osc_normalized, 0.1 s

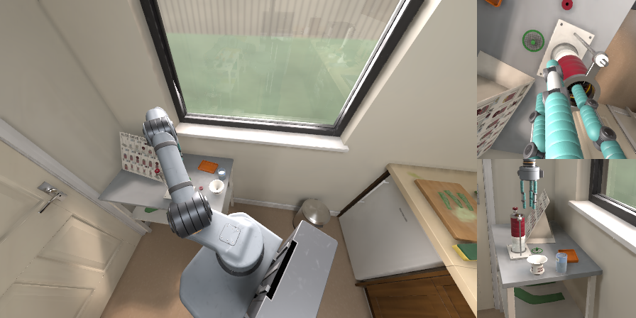R 655 -174 281, 0 1 -100, -100 -7 0, 42. Base. Camera -14 106 992, 40 -53 -75, -80 -60 0

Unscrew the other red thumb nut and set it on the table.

[0.071, 0.119, 0.016, -0.001, 0.001, -0.176, 0.33, 0.000, 0.000, 0.000]
